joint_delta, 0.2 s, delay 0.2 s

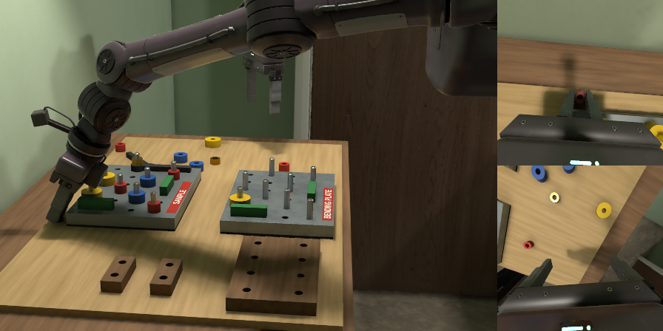R joints 121 61 -134 108 -70 8 -77, 444 -335 119, 0 0 -100, 50 -87 0, 110. L joints 82 -1 -119 27 -46 5 -50, 752 102 29, 45 0 -89, 0 -100 0, 21. Torso joints 778. Base. Camera 297 1242 523, 11 -94 -33, -99 -11 0

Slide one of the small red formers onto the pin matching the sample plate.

R500500500501500500500500 L528527515556484482509479 B500500500
